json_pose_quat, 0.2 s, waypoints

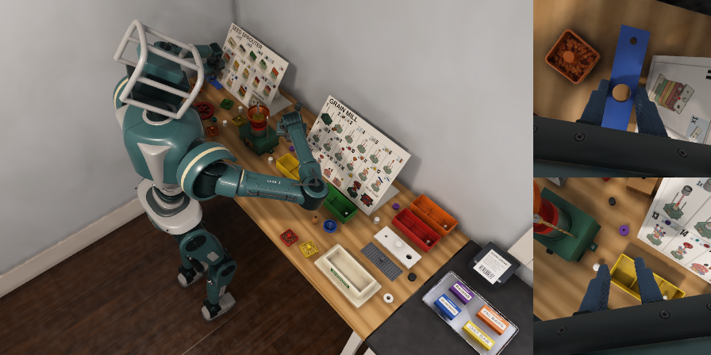R 489 -101 199, 34 34 -88, 71 -71 0, 31. L 532 556 54, 0 32 -95, 100 -1 0, 33. Base. Camera -276 -902 1371, 38 48 -79, 78 -63 0
{"right": {"position": [0.489, -0.101, 0.199], "rotation": [0.096, -0.895, -0.370, -0.229], "gripper": 0.031}, "left": {"position": [0.532, 0.556, 0.054], "rotation": [0.113, -0.700, -0.696, -0.114], "gripper": 0.033}, "base": [0.000, 0.000, 0.000]}

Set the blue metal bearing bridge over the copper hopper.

{"right": {"position": [0.489, -0.102, 0.199]}, "left": {"position": [0.517, 0.420, 0.154], "rotation": [0.112, -0.702, -0.694, -0.114], "gripper": 0.000}}
